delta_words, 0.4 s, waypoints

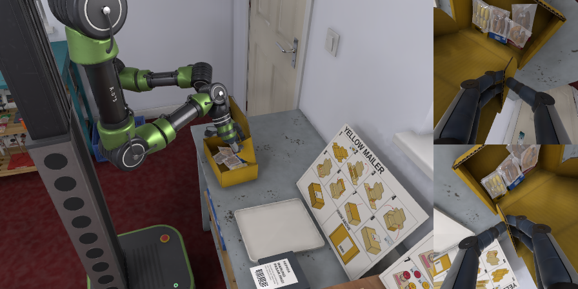R 65 803 977, 42 85 31, 0 -35 94, 0, tips 0 -5 143, 12 6 145, -12 11 146. L 12 801 1148, 53 84 -1, -55 36 75, 0, tips 0 8 143, 12 -6 146, -12 -5 145. Base. Camera 977, -2 63 77, 100 3 0

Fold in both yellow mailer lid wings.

R left 35 down 29 near 10 tipaway 8 cw 2 tipright 21t500522486i500480490m500478489 L left 34 down 29 near 11 tipaway 6 tipright 22t500476485i500520489m500518490
